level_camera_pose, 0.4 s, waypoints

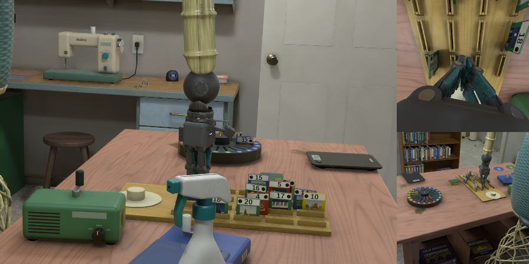R 18 441 1482, 0 100 0, -40 0 -92, 3. Base. Camera 1271, 1 21 98, 100 -4 0
R504610621500600500460500408003 B500500500

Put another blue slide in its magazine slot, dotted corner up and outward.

R504608621500600500460500408000
